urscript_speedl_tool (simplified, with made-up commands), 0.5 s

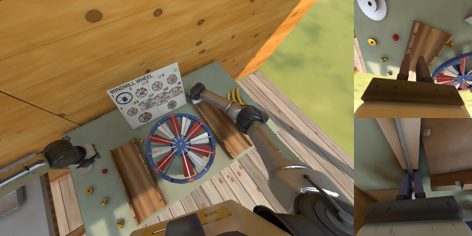R 111 786 441, -7 98 16, 36 18 -91, 9. L -391 606 39, 1 100 0, 79 -1 62, 18. Base. Head -15 69. Camera 801, 0 93 36, 100 0 0

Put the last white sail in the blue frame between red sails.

right: speedl(in_tool([0.037, -0.021, -0.091, 0.00, -0.04, -0.22]), a=5)
right: rq_move(255)
left: speedl(in_tool([0.000, 0.000, 0.000, 0.00, 0.00, 0.00]), a=5)
left: rq_move(206)
set_base([0.000, 0.000, 0.000])
set_head([0.00, 0.00])
